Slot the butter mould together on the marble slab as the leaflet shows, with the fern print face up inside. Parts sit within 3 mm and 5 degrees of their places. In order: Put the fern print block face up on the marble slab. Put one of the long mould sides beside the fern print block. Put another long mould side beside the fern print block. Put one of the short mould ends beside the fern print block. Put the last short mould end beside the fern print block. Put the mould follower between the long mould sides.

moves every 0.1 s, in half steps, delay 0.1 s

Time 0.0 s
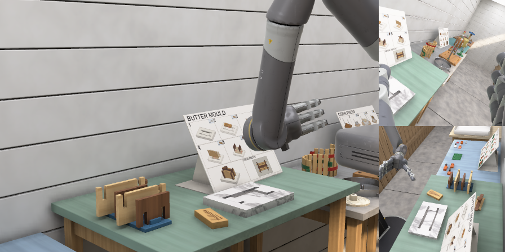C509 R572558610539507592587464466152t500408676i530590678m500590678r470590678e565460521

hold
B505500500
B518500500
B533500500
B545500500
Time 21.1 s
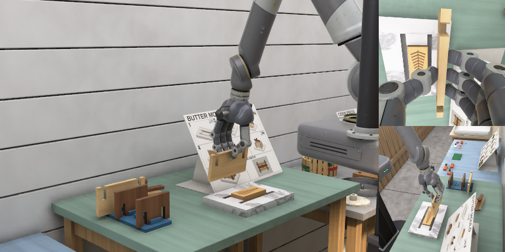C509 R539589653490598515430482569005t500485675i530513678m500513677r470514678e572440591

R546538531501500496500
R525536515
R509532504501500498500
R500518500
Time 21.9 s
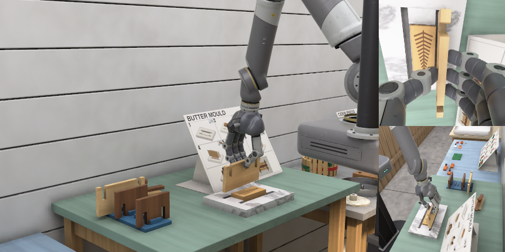C509 R545598657492598516430483569005t500485675i530513678m500513677r470514678e569444600

R500504500501500502500
R502508501
R502510501
R502510501501500502500
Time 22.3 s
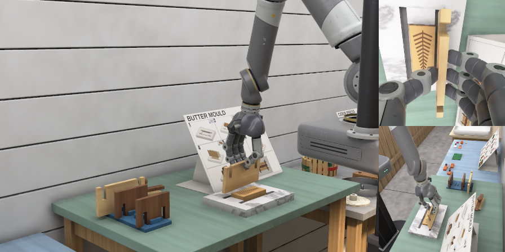C509 R545599657491598516430482569005t500485675i530513678m500513678r470514678e570444601

R502510501
R502510499
R501510498
R501508498
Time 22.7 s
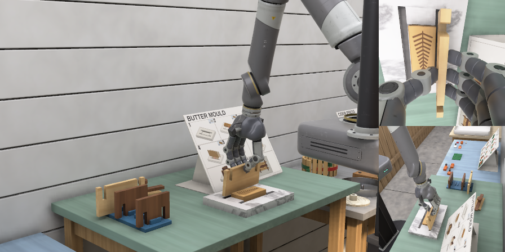C509 R546601657490598517430481569005t500485675i530513678m500513677r470514678e570445604

R505504495
R506502493499500498500
R501500496497500497500
R496502499495500495500
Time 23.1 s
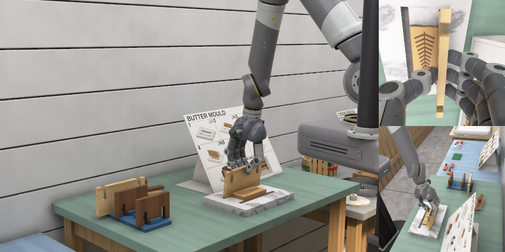C509 R546603656491598516430483569005t500485675i530513678m500513677r470513678e569446604

R493502502493500494500
R491502504493500494500
R490502506495500495500
R492502506495500495500e473516491
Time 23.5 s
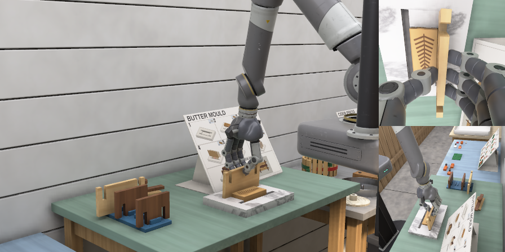C509 R544603657496599512430489570005t500485675i530513678m500513677r470513678e564449603

R492502506493500496500
R492504506492500498500
R498506506494500500500
R501506502495500503500
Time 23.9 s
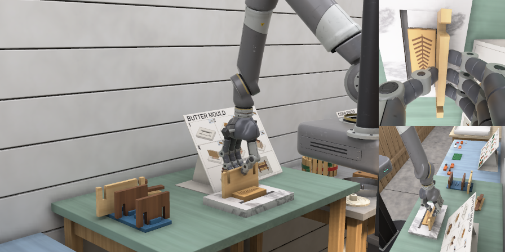C509 R543604658498600507430494571005t500485675i530514678m500514678r470513678e561451604

R506506500497502503500
R508504500499502504500
hold
hold
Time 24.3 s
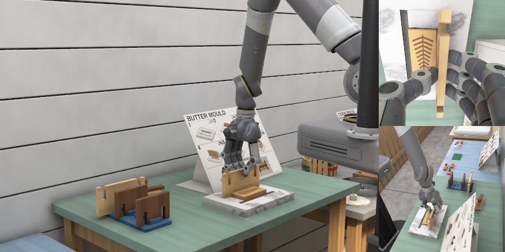C509 R545605658495600505430493571005t500485675i530514678m500514678r470514678e563451607

R500500500
hold
Rt500517493i500490496m500490496r500490496
Rt500503499i500498499m500498499r500498499
Rt500499500i500501500m500501500r500501500
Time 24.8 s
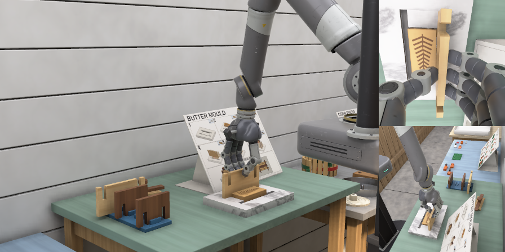C509 R544605658495600505430493571006t500484675i530514678m500514678r470514678e563451607

Rt500498500i500502500m500502500r500502500
Rt500497500i500503500m500503500r500503500
Rt500497500i500504500m500504500r500504500
hold
Rt500498500i500503500
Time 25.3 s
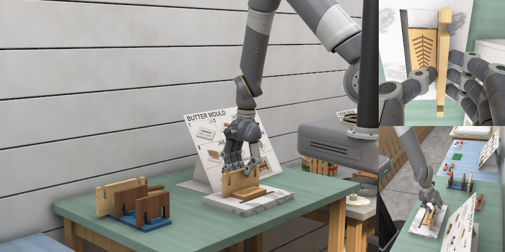C509 R545605658495600505430493572014t500480676i530518678m500518678r470518678e563451607

Rt500498500m500502500r500502500
Rt500498500
R500494500
R500476500
R498458499t500497500i500502500m500502500r500502500
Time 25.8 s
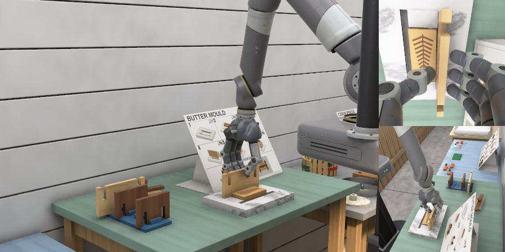C509 R544604658495600505431493572019t500478676i530520678m500520678r470520678e564450605

R489448495
R468446488499500502500i500502500
R436448477501500504500
R409452468505500512500
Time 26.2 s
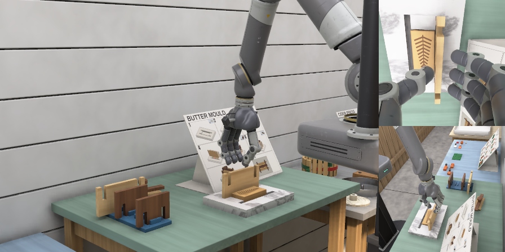C509 R539593656494600506431492572023t500475676i530522678m500522678r470522678e567444596

R397462461510500519500
R393472458512500524500
R391478457512500526500
R389482459510500523500e491500473
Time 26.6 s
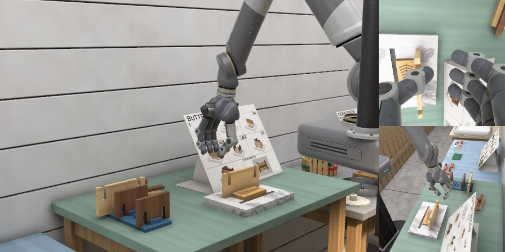C509 R519586649482598512432479571024t500475676i530522678m500522678r470522678e568442590

R387488458507500514500
R385492458
R383496457497500495500
R384500460491500487500
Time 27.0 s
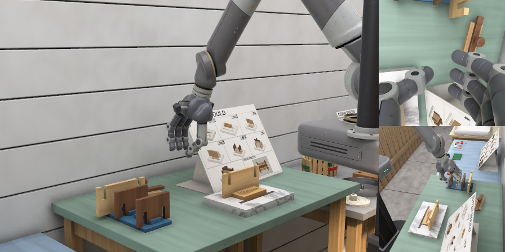C509 R491582639473595516435469570024t500475676i530522678m500522678r470522678e557447579

R392506463487498480500
R397512467486500476500
R406518471487500478500
R412522471489500480500
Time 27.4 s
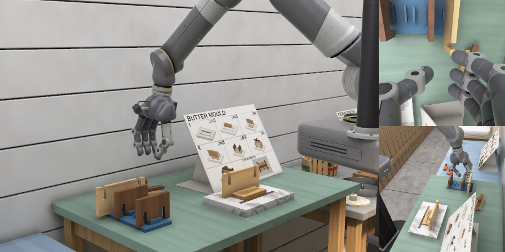C509 R470584632486599508432485572024t500475676i530522678m500522678r470522678e544460575

R420528473489500485500e435596512
R427544477492500490500e449592514
R443560481e459580514
R470568490498500499500
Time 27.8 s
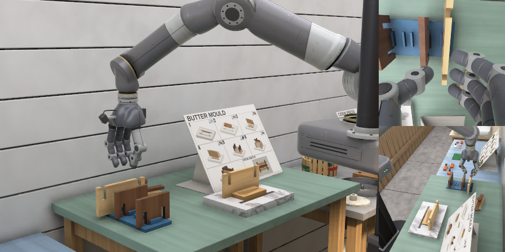C509 R451593625500600501431500572024t500475676i530522678m500522678r470522678e527485578

R491566496
R499550502
R499532502
R500512500
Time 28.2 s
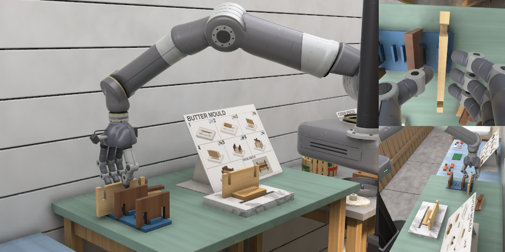C509 R449605625501600500431501572024t500475676i530522678m500522678r470522678e525492580

hold
hold
hold
Rt500505500i500495500m500495500r500495500
